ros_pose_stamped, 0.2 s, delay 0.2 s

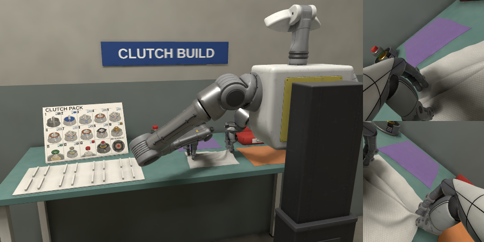R 477 55 52, -1 0 -100, 100 0 -1, 1, tips 17 42 134, 26 59 136, 7 60 135, -11 47 60. L 511 257 24, 0 0 -100, -100 0 0, 42, tips 14 -22 134, 26 -79 136, 7 -81 135, -11 -44 71. Base. Camera -825 635 564, 94 -23 -25, -24 -97 0
right_pose: {position: {x: 0.4770, y: 0.0550, z: 0.0524}, orientation: {x: -0.709, y: -0.705, z: 0.003, w: 0.001}}
right_gripper: {position: 0.0008}
right_thumb: {thumb_x: 0.0172, thumb_y: 0.0424, thumb_z: 0.1342}
right_index: {index_x: 0.0258, index_y: 0.0589, index_z: 0.1355}
right_middle: {middle_x: 0.0066, middle_y: 0.0600, middle_z: 0.1355}
right_ring: {ring_x: -0.0112, ring_y: 0.0469, ring_z: 0.0603}
left_pose: {position: {x: 0.5109, y: 0.2566, z: 0.0245}, orientation: {x: 0.707, y: -0.708, z: -0.001, w: 0.002}}
left_gripper: {position: 0.0422}
left_thumb: {thumb_x: 0.0138, thumb_y: -0.0216, thumb_z: 0.1340}
left_index: {index_x: 0.0257, index_y: -0.0793, index_z: 0.1355}
left_middle: {middle_x: 0.0068, middle_y: -0.0806, middle_z: 0.1352}
left_ring: {ring_x: -0.0111, ring_y: -0.0437, ring_z: 0.0710}
base: {forward: 0.0000, left: 0.0000, turn_left: 0.000}

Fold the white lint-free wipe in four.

right_gripper: {position: 0.0000}
right_thumb: {thumb_x: 0.0182, thumb_y: 0.0544, thumb_z: 0.1302}
right_index: {index_x: 0.0247, index_y: 0.0531, index_z: 0.1338}
right_middle: {middle_x: 0.0062, middle_y: 0.0541, middle_z: 0.1327}
right_ring: {ring_x: -0.0111, ring_y: 0.0470, ring_z: 0.0603}
left_pose: {position: {x: 0.5106, y: 0.2556, z: 0.0212}, orientation: {x: 0.707, y: -0.708, z: 0.000, w: 0.002}}
left_gripper: {position: 0.0421}
left_thumb: {thumb_x: 0.0136, thumb_y: -0.0214, thumb_z: 0.1339}
left_index: {index_x: 0.0257, index_y: -0.0801, index_z: 0.1355}
left_ring: {ring_x: -0.0111, ring_y: -0.0437, ring_z: 0.0711}
base: {forward: 0.0001, left: 0.0000, turn_left: 0.000}
